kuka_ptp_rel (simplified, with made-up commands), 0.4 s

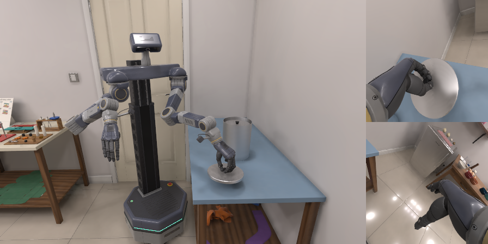R joints 96 58 -82 132 42 -89 43, 373 -342 943, 0 0 -100, 94 -34 0, 96, tips 15 -12 123, 21 106 124, 4 106 125, -13 107 122, -28 104 102. L joints -42 62 63 54 -60 -57 14, 676 75 844, 0 0 -100, -96 -27 0, 6, tips 18 -36 123, 23 -54 123, 7 -61 125, -10 -40 61, -21 -39 55. Torso joints 554. Base. Camera 1241 -540 1378, -78 53 -33, 56 82 -3

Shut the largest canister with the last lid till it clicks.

R: PTP_REL {A1 0.04, A2 -0.05, A3 -0.09, A4 -0.07, A5 -0.07, A6 0.09, A7 -0.05}
L: PTP_REL {A1 -2.06, A2 3.74, A3 -0.05, A4 15.39, A5 1.06, A6 -10.83, A7 -10.43}
L: GRIP(0.0)
L: SET_thumb({thumb_x -2.2, thumb_y 0.7, thumb_z 1.1})
L: SET_index({index_x 0.1, index_y 0.8, index_z -0.5})
L: SET_middle({middle_x -0.4, middle_y 1.8, middle_z 0.3})
L: SET_ring({ring_x 0.1, ring_y -0.9, ring_z -2.8})
L: SET_little({little_x -0.3, little_y -1.0, little_z -1.6})
